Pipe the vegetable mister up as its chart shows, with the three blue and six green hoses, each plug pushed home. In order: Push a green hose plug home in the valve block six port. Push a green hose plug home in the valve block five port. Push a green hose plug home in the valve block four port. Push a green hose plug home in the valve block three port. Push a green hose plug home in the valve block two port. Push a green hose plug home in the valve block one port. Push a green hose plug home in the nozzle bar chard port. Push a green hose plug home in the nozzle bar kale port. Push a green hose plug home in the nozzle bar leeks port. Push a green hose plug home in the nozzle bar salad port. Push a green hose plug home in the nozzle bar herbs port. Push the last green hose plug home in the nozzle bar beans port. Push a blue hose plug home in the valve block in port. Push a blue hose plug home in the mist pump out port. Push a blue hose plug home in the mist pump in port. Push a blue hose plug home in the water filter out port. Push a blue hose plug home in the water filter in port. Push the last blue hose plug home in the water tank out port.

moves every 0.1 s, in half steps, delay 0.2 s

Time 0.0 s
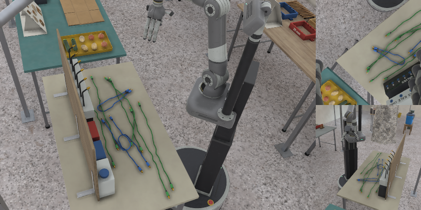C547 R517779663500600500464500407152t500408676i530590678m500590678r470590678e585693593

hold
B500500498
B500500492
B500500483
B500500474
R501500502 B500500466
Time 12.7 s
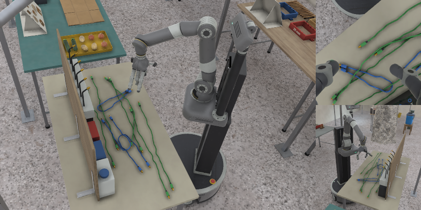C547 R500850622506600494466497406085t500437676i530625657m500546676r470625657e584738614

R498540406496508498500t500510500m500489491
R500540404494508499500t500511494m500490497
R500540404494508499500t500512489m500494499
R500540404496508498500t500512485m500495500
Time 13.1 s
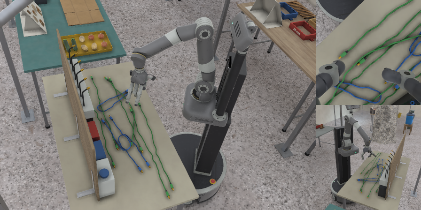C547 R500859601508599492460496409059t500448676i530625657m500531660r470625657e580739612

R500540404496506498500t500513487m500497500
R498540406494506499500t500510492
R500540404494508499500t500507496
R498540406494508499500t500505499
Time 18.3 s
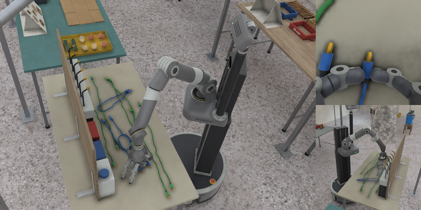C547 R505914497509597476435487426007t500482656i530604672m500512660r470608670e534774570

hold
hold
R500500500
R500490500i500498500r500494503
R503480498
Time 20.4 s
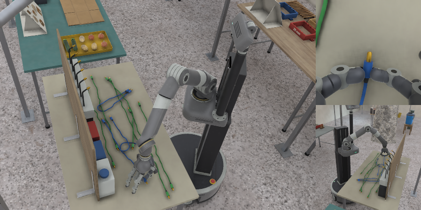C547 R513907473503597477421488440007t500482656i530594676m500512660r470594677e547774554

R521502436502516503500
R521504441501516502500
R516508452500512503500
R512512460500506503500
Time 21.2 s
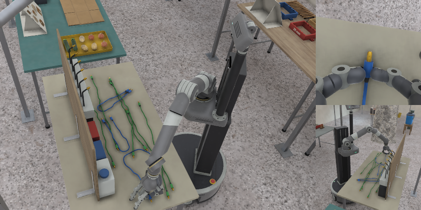C547 R520910450496598479410487457006t500483657i530594677m500513661r470594677e559785536

Rt500504498i500500501m500491495r500500501
R502502499t500501500i500503499m500499500r500503499
R502502499499500498500t500499500m500501500r500502499
Rt500497500m500503500
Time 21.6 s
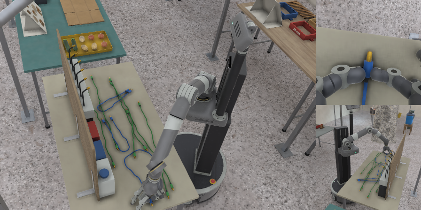C547 R521912446496598479410487458006t500483658i530590678m500513661r470591678e560788534

Rt500496499m500504499
Rt500492500i500509496m500509500r500507497
Ri500517491m500509499r500515492
Ri500517491r500524486
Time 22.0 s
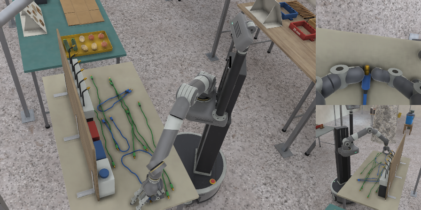C547 R521913446496598478410487458011t500481658i530593677m500515661r470594677e559788534

Ri500516490r500519488
Ri500515489m500501500r500514490
Ri500513490
Rr500505496
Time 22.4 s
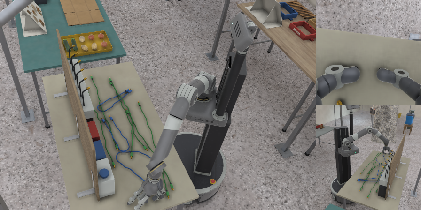C547 R521913446496598478410487458026t500474657i530611667m500524660r470616664e559788534

Rr500505496
hold
Ri500501499
Rr500502498
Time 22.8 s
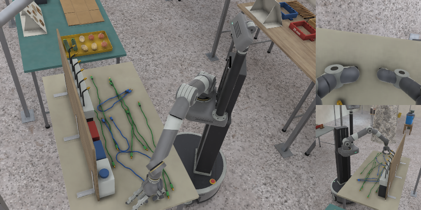C547 R521913446496598478410487458027t500474658i530624658m500524660r470623659e559788534

hold
R498498501
R498492504
R499482511
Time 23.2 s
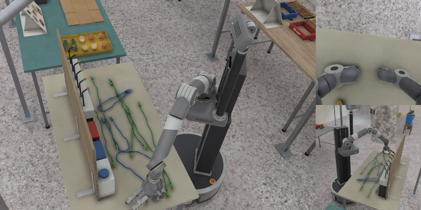C547 R521913446496598478410487458027t500474658i530625657m500524660r470623659e559788534

R497466520
R493446530
R494444532
R495456524
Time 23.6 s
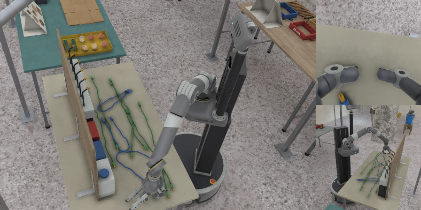C547 R521909448496598478410487458027t500474658i530625657m500524660r470623659e559784536

R497476512
hold
R500498503
hold
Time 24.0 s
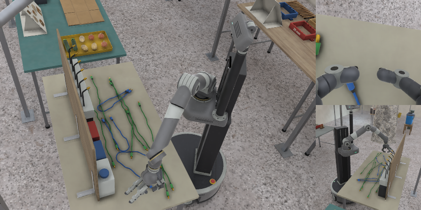C547 R520899453496597478410487458027t500474658i530625657m500524660r470623659e560777542

hold
R497498512500506500500
R493494528499514498500
R488488550497522500500
R482484569496530498500
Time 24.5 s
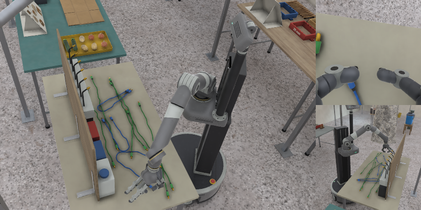C547 R519899455496598479410487459027t500474658i530625657m500524660r470623659e560776542

R481482577496534498500
R478482583496536498500
R479482581496536498500
R478482583496536498500
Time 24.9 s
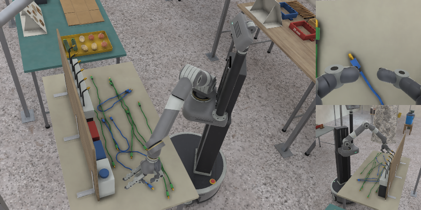C547 R516896468492597477403487480027t500474658i530625657m500524660r470623659e562767550

R479482581497536500500
R478482583497536500500
R479482581497536500500
R478482583496536501500
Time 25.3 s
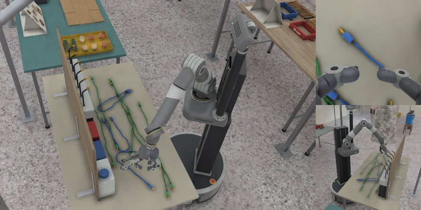C547 R511892487486596476401488508027t500474658i530625657m500524660r470623659e566758559

R479482581496536501500
R479482584497538500500
R478482583498538501500
R479482581497536502500
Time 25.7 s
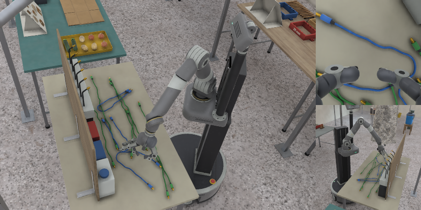C547 R506888505480595477407489536027t500474658i530625657m500524660r470623659e570751568

R481482580497536502500
R479482581497536502500
R478484577497534502500
R480486573500532503500
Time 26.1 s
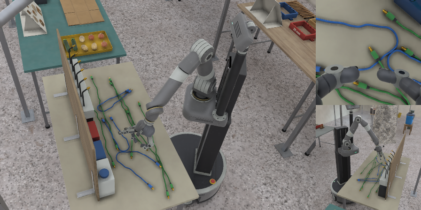C547 R501884523473594481422490561027t500474658i530625657m500524660r470623659e576746575

R487490555500526503500
R491492534500516503500
R495496516
R496498505502502499500
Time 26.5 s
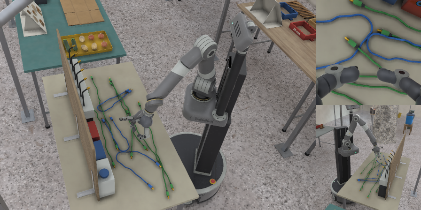C547 R497880539467593486439490578027t500474658i530625657m500524660r470623659e580743579

hold
hold
R500502500500506500500
R497506502500512500500
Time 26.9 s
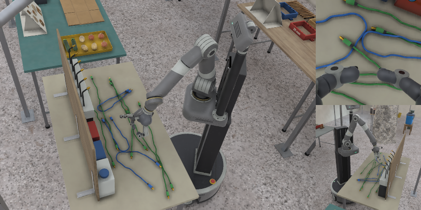C547 R496880541467593487441490580027t500474658i530625657m500524660r470623659e580743580

R492510503502520499500
R491512504502528496500
R489514506500532497500
R489514509500534497500
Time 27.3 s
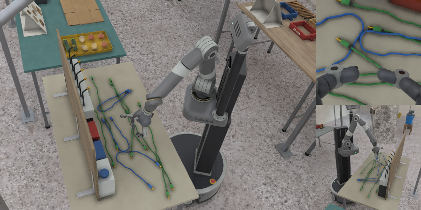C547 R495881541466594490449490585027t500474658i530625657m500524660r470623659e581744576

R489514509502534496500
R489514506499534496500
R489512506499534496500
R489508509500534497500
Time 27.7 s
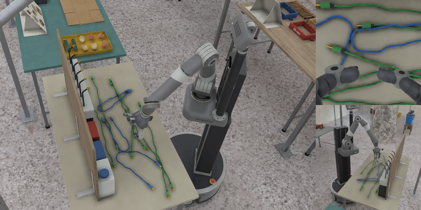C547 R493884543468595499472491596027t500474658i530625657m500524660r470623659e581748567

R489508509500536497500
R489508506499536496500
R488508507499534496500
R489506509499534496500
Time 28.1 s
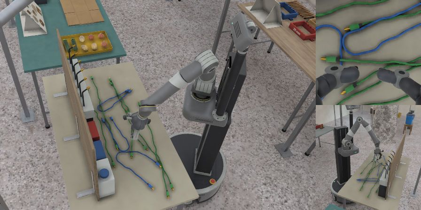C547 R491886545471596507498492600027t500474658i530625657m500524660r470623659e580753559

R489506506498534497500
R488508507498534497500
R489508509498536497500
R489510509498536497500
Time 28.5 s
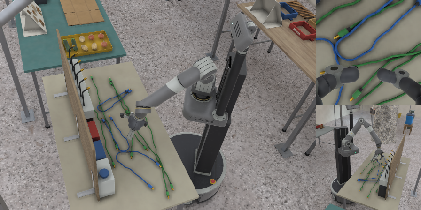C547 R488888546477597513525493597027t500474658i530625657m500524660r470623659e578758552

R489514509498534497500
R488520507498534497500
R489526506496534498500
R489530506496534498500
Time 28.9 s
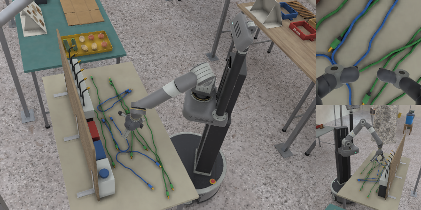C547 R486891548484597517550494586027t500474658i530625657m500524660r470623659e575763547

R489530509496534498500
R490528507496532498500
R491520504496522498500
R495512504497514500500
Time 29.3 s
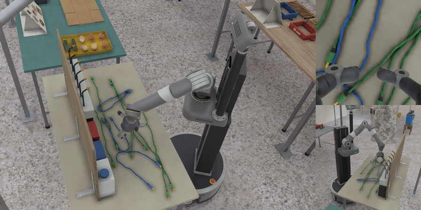C547 R483898550491598517574495567027t500474658i530625657m500524660r470623659e569772541

R500506503
R500502500500502500500
R500500500
hold
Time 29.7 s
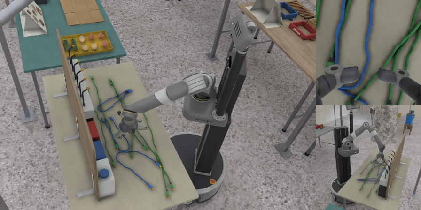C547 R482900550493598517580495560027t500474658i530625657m500524660r470623659e567774540

hold
hold
R498514504
R498532507500498500500
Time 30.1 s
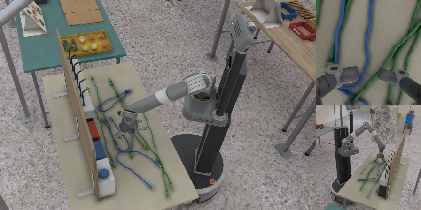C547 R482900550493598517580495560027t500474658i530625657m500524660r470623659e567774540

R497546510
R499552511500498500500
R499546508
R498532504
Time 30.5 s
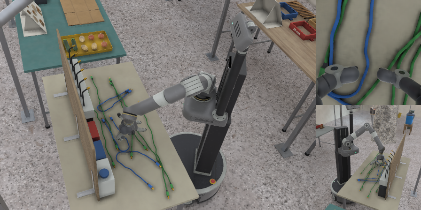C547 R482910552493598517579495561027t500474658i530625657m500524660r470623659e563778539

R500520500
R500512500
R500508500
Rt500500501
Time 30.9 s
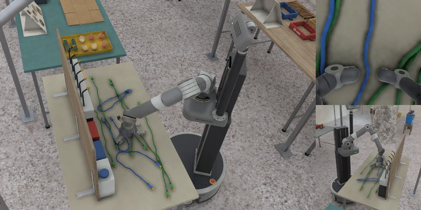C547 R482914553493598517579495561026t500474657i530625657m500524660r470623659e561781538

hold
Rt500504501m500495500r500502498
hold
Rm500495500
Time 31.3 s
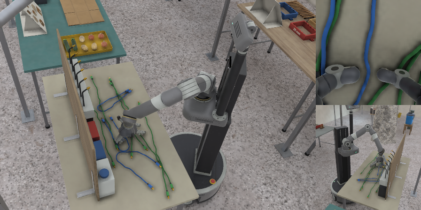C547 R481915552493598516579496561026t500475657i530625657m500524660r470623659e560781538

Rt500503501m500495500
Rm500495500
Rt500502501m500495500
Rt500503501m500495500
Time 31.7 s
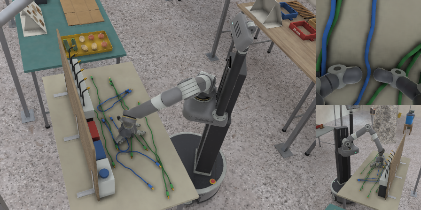C547 R481915552493598516579496561016t500478657i530625657m500518660r470622659e560781538

Rt500503501m500495500
Rt500503501m500495500
Rt500503501m500495500
Rt500504501m500495500
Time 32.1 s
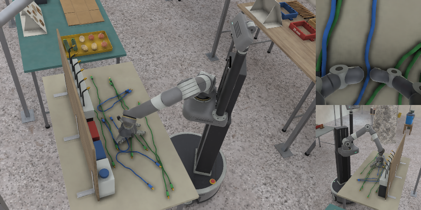C547 R481915552493598516579496561007t500481657i530625657m500512660r470622659e560781538

Rm500495500
Rt500504501m500495500
Rt500504501m500495500
Rt500499500m500499499
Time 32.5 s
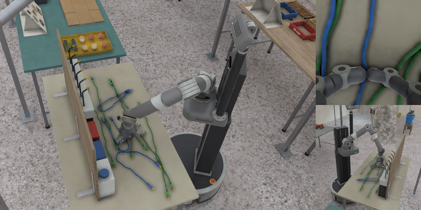C547 R481915552493598516579496561000t500485657i530625657m500507660r470622659e560781538

Rt500507496i500496503m500488492r500501499
Rt500514492i500493506m500477484r500497502
Rt500519488i500493506m500470477r500493505
Ri500492506r500492506
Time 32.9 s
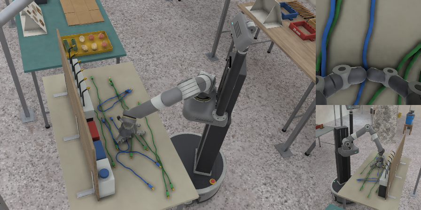C547 R481915552493598516579496561000t500485657i530622659m500507660r470621660e560781538

Rt500519488i500492506r500492506
Rt500520487i500492506r500493505
Ri500492505r500493505
Ri500492505m500470476
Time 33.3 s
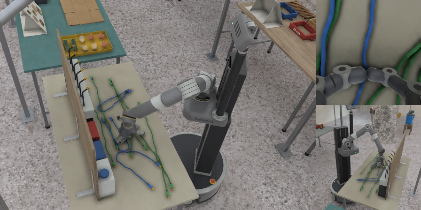C547 R482914552494598517579494561000t500485658i530613666m500506660r470615665e560781538

Ri500492505
R500500500i500492505r500494504
R500484500i500492504
R499472498t500520486i500494503
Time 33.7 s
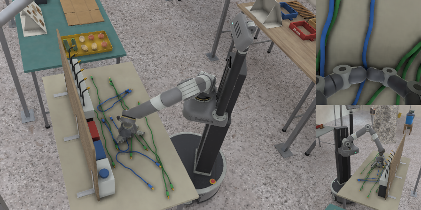C547 R482914553495598518579493561000t500485658i530606671m500506661r470613667e560782538

R500472500i500496502m500469475
R500478500t500519487i500495502m500471477
Rt500516490i500494503m500475482r500503498
Rt500513492i500493503m500480486r500501499
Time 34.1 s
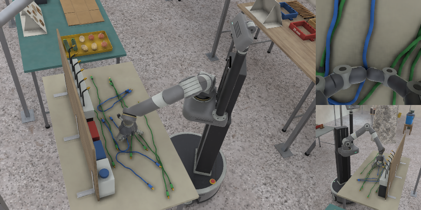C547 R482909553493598517579495561000t500485658i530599675m500506661r470603673e562779539

Rt500511494m500483489r500503498
Ri500498500r500505497
Ri500501499r500507496
Rr500507496
